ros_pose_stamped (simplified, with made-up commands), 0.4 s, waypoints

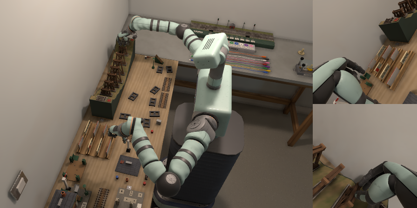R 596 -496 180, 0 1 -100, 100 0 0, 11, tips 12 28 105, 17 51 105, 4 51 105. L 430 261 232, 0 0 -100, -97 26 0, 50, tips 13 4 104, 13 -82 105, 5 -36 62. Base. Camera 189 984 1394, 6 -64 -76, -98 -17 7
right_pose: {position: {x: 0.5957, y: -0.4960, z: 0.1802}, orientation: {x: -0.707, y: -0.707, z: -0.004, w: 0.003}}
right_gripper: {position: 0.0106}
right_thumb: {thumb_x: 0.0125, thumb_y: 0.0277, thumb_z: 0.1047}
right_index: {index_x: 0.0174, index_y: 0.0511, index_z: 0.1052}
right_middle: {middle_x: 0.0037, middle_y: 0.0507, middle_z: 0.1053}
left_pose: {position: {x: 0.4303, y: 0.2610, z: 0.2325}, orientation: {x: 0.609, y: -0.793, z: -0.001, w: 0.002}}
left_gripper: {position: 0.0499}
left_thumb: {thumb_x: 0.0126, thumb_y: 0.0036, thumb_z: 0.1045}
left_index: {index_x: 0.0131, index_y: -0.0816, index_z: 0.1055}
left_middle: {middle_x: 0.0055, middle_y: -0.0364, middle_z: 0.0622}
base: {forward: 0.0000, left: 0.0000, turn_left: 0.000}

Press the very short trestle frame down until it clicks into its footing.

right_pose: {position: {x: 0.5961, y: -0.4970, z: 0.1764}, orientation: {x: -0.707, y: -0.707, z: -0.002, w: 0.000}}
right_gripper: {position: 0.0100}
right_thumb: {thumb_x: 0.0123, thumb_y: 0.0278, thumb_z: 0.1047}
right_index: {index_x: 0.0173, index_y: 0.0513, index_z: 0.1052}
right_middle: {middle_x: 0.0037, middle_y: 0.0506, middle_z: 0.1053}
left_pose: {position: {x: 0.4306, y: 0.2604, z: 0.2322}, orientation: {x: 0.609, y: -0.793, z: -0.001, w: 0.002}}
left_gripper: {position: 0.0504}
left_thumb: {thumb_x: 0.0127, thumb_y: 0.0042, thumb_z: 0.1044}
left_middle: {middle_x: 0.0055, middle_y: -0.0364, middle_z: 0.0623}
base: {forward: 0.0001, left: -0.0001, turn_left: 0.000}
